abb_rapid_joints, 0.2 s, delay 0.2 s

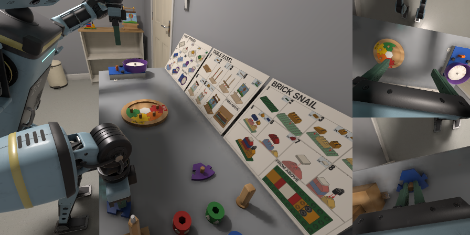R joints 106 90 -85 112 86 -81 17, 393 -502 22, 0 -1 -100, -8 100 -1, 13. L joints 144 25 -77 100 116 -108 81, 431 86 314, 0 0 -100, 0 100 0, 110. Torso joints 354. Base. Camera 435 -776 488, 27 77 -58, 96 -29 7
T_ROB_R: MoveAbsJ [105.9,90.3,-84.9,111.8,85.9,-81.2,17.1], vmax, fine, tool0;
T_ROB_R: g_MoveTo 12.9;
T_ROB_L: MoveAbsJ [144.1,25.1,-77.1,99.5,115.8,-107.7,81.0], vmax, fine, tool0;
T_ROB_L: g_MoveTo 110.0;
Set_torso [354.3];
Set_base [0.0,0.0,0.0];

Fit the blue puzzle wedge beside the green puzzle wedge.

T_ROB_R: MoveAbsJ [109.9,87.3,-78.2,116.6,89.4,-91.1,10.7], vmax, fine, tool0;
T_ROB_R: g_MoveTo 0.0;
T_ROB_L: MoveAbsJ [144.1,25.1,-77.2,99.4,115.8,-107.7,81.0], vmax, fine, tool0;
Set_base [0.0,-0.2,0.0];
